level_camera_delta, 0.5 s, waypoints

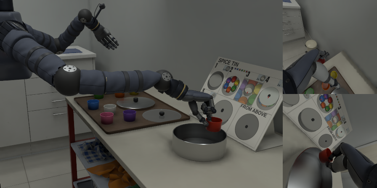R 237 401 1040, 38 88 -27, 90 -28 33, 0, tips 15 37 124, 17 51 125, 6 44 67, -10 41 59, -22 41 53. L -139 212 1745, 74 65 -17, 4 -29 -95, 96, tips 15 12 123, 21 -106 124, 4 -106 125, -13 -107 122, -28 -104 102. Base. Camera 501, 0 28 96, 100 0 0

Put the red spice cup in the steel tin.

R500560500501500500500t501506498i501495498m500500500r500500500l500500500 L500500500 B500500500
